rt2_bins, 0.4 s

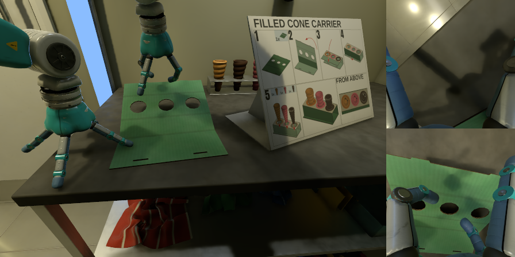R 618 -212 114, 20 -11 -97, -80 -59 -10, 48, tips 0 -31 111, 93 0 111, 0 31 111, -96 0 109. L 538 24 -6, 5 7 -100, 94 -35 2, 126, tips 0 105 99, 104 0 100, 0 -104 100, -106 0 98. Base. Head -30 32. Camera 152 -45 244, 74 -43 -52, -51 -86 0

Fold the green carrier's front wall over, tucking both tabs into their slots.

0 137 117 136 144 142 93 157 128 128 128 128 128 128 128 128 128 128 128 128 128 128 128 128 128 128 0 128 128 128 128 128 128 128 128 128 128 128 128 128 128 128 128 128
